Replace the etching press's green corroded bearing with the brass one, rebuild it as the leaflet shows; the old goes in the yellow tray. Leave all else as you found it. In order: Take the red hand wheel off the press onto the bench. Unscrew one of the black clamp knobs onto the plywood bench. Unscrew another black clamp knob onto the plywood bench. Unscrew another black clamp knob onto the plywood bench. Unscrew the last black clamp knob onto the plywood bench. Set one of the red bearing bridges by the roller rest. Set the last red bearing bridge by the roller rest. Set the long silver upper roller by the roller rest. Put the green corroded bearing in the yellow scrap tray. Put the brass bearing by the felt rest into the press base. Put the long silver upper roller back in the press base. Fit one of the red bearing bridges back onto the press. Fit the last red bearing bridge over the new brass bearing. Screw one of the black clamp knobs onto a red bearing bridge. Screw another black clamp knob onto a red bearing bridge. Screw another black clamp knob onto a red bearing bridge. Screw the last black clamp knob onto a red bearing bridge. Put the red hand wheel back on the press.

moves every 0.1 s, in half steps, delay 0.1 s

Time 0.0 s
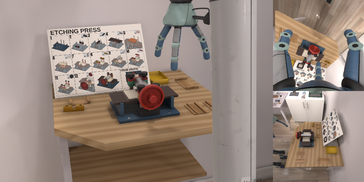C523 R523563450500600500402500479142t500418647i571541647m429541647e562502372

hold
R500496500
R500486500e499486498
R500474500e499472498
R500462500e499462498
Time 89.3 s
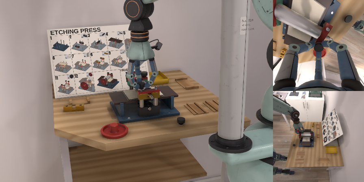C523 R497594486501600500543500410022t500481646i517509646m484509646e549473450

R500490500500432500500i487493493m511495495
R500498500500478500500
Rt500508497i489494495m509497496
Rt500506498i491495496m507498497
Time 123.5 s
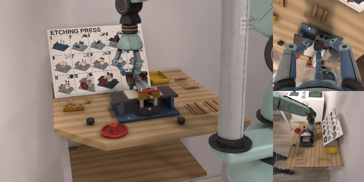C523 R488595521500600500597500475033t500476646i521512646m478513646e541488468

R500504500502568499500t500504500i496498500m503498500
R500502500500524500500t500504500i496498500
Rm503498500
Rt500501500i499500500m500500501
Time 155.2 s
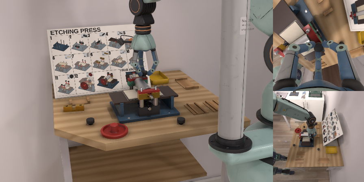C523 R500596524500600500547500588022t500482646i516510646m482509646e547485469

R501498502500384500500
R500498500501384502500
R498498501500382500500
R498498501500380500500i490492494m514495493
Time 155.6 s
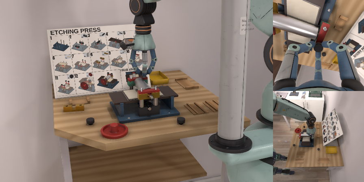C523 R500596524500600501461499592022t500481646i516510646m482509646e547485469

R498498501500380500500
R500498500500384500500
R498498501500382500500
R498498501500382500500
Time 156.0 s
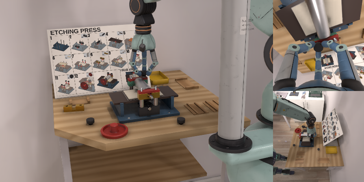C523 R501596524500600501407500537022t500481646i517509646m483509645e548485468

R500498500500382500500
R500498500500382500500
R498498501500382500500
R498498501500382500500i488493494m512495495
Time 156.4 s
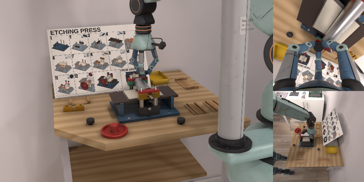C523 R500596524500600500413500450022t500481646i517509646m484510645e548485469

R500498500500382500500
R500498500500382500500
R500498500500382500500
R500498500500384500500t500504498i493496497m506497497
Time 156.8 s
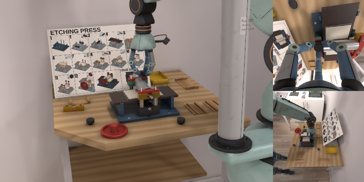C523 R500596524500600500497500400022t500481646i517509646m484510646e548485469

R500498500500384500500t500499500i500499500m500499500
R500498500500410500500t500497500i502501500m498501500
R500498500500458500500t500496500i504501500m497502500
Rt500494500i505502499m496503499
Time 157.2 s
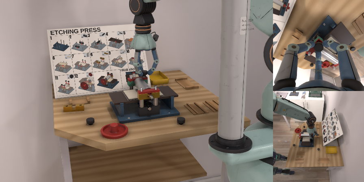C523 R500596524500600500547500411028t500478646i519511647m481511646e548485469

R500500500500498500500i505503499m496503500
R500502500i503502500
Rt500499501m498501501
R500498500500528500500t500499501i500501501
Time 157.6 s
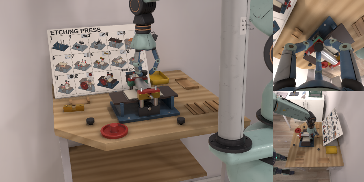C523 R500596524500600500545500411037t500474646i524513646m477514646e547485469

R500494500500576500500
R500494500500606500500
R500496500500616500500
R500498500500618500500
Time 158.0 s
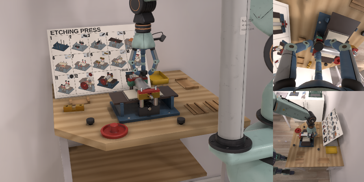C523 R500595524500600500479500402038t500473647i524514647m477514647e548485468

R500500500500620500500
R500502500500618500500
R500500500500618500500
R500500500499618498500
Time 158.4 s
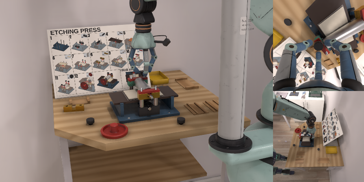C523 R500595524499600500406500467038t500473647i524514647m477514647e548484468

R500500500499618498500
R500500500500618500500
R500500500500616500500
R500500500500618500500
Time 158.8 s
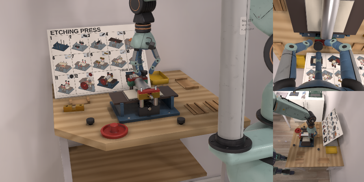C523 R500595524500600500410500543038t500473647i524514647m477514647e548485468

R500500500500618500500
R500500500500616500500
R500500500500616500500
R500500500500618500500
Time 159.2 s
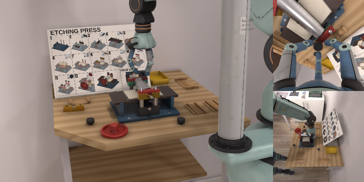C523 R500595524500600500477500597038t500473647i524514647m477514647e548485468

R500500500500618500500
R500500500500618500500
R500500500500618500500
R500500500502618499500
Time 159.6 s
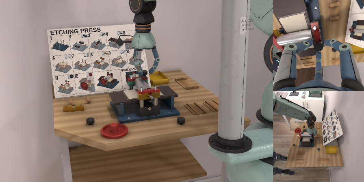C523 R500595524500600500571500570038t500473647i524514647m477514647e548485468

R500500500502616499500
R500500500500616500500
R500502500500616500500
R500504500500616500500t500506500i495497500m504497500
